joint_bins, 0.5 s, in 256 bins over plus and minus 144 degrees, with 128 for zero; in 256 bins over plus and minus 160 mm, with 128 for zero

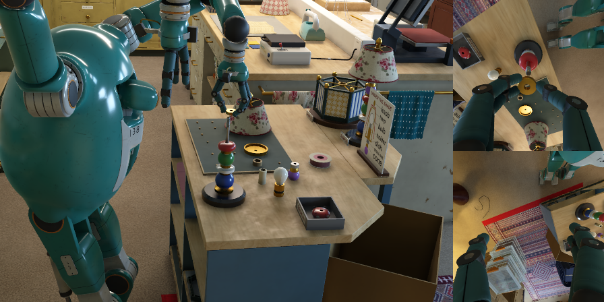R joints 13 147 13 103 -31 90 112, 308 -315 1248, 0 0 -100, 0 100 0, 126, tips 0 -75 146, 12 74 147, -12 74 147. L joints 114 62 -91 115 -70 78 -119, 386 129 1046, 0 0 -100, -98 20 0, 23, tips 0 20 145, 12 -18 147, -12 -21 146. Torso joints 485. Base. Camera 542 -1457 1651, -9 90 -42, 99 13 6

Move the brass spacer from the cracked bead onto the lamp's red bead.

128 128 128 128 128 128 128 255 128 128 128 128 128 128 128 128 128 128 126 128 128 128 127 130 16 128 128 128 128 128 128 128 128 128 128 128 128 128
